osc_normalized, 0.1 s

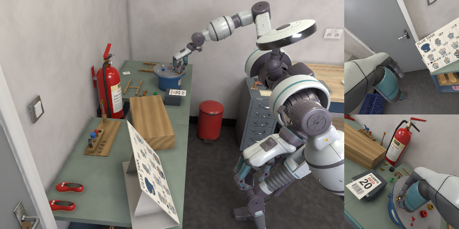R 514 -636 178, 3 0 -100, 100 8 3, 2, tips 20 42 153, 24 74 155, 9 54 87. L 417 593 383, 0 0 -100, -97 -26 0, 40, tips 21 -27 153, 30 -88 155, 6 -88 154. Base. Camera 721 1152 1006, -8 -83 -56, -100 7 3

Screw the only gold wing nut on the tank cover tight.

[-0.004, 0.000, 0.001, -0.002, 0.016, -0.088, 0.96, 0.001, -0.007, 0.004, 0.000, 0.000, 0.000, 0.000, 0.000, 0.000, 0.000, 0.000, 0.000, 0.000, 0.000, 0.000, 0.32, 0.000, 0.000, 0.000, 0.000, 0.000, 0.000, 0.000, 0.000, 0.000, 0.000, 0.000, 0.000]
